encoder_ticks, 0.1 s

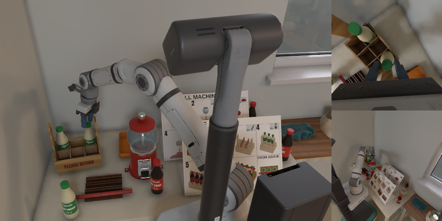R joints -27 45 71 6 52 -25, 683 330 183, 15 16 -98, 74 -67 0, 40. Torso joints 466. Base. Camera -440 413 943, 78 -32 -54, -37 -93 1
1746,2562,2858,2113,2639,1768,40,466,0,0,2048

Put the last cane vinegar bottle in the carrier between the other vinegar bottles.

1730,2533,2846,2107,2681,1791,48,466,0,0,2048
